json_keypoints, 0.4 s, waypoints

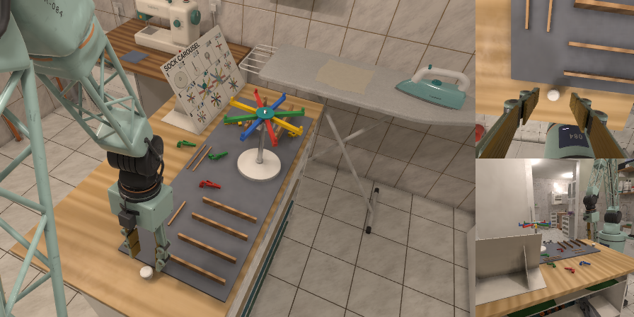R 423 59 927, -16 3 -99, -20 -98 0, 71. Base. Camera 70 -247 1726, 68 15 -72, 24 -97 3
{"arm": {"points": [441.7, 55.3, 1045.6, 432.0, 103.8, 927.2, 414.1, 14.7, 927.1]}, "base": [0.0, 0.0, 0.000]}

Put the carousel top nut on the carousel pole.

{"arm": {"points": [433.3, 56.6, 1028.8, 421.8, 106.3, 911.1, 404.0, 17.2, 910.3]}, "base": [0.0, -0.1, 0.000]}
